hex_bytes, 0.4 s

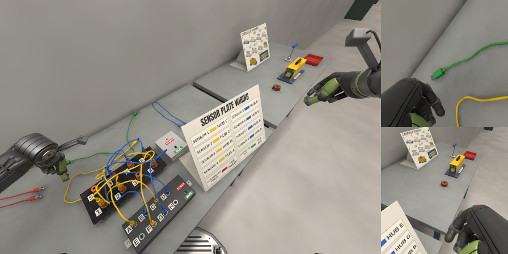R 356 277 367, -36 88 30, 64 0 77, 11, tips 18 29 107, 17 66 108, 7 44 74, -10 40 66, -21 39 59. L -483 546 237, -2 94 -35, 68 -24 -69, 11, tips 17 -28 106, 18 -64 108, 6 -44 74, -10 -40 66, -21 -39 60. Base. Head 0 48. Camera 619, 0 74 67, 100 0 0

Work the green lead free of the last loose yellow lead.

803804804800800800E1E800800800800800800800800800800800800800800800A0773B78F78F78EB78E7680280180480180780180080D8077F480380A7FD8007F2800800800800800
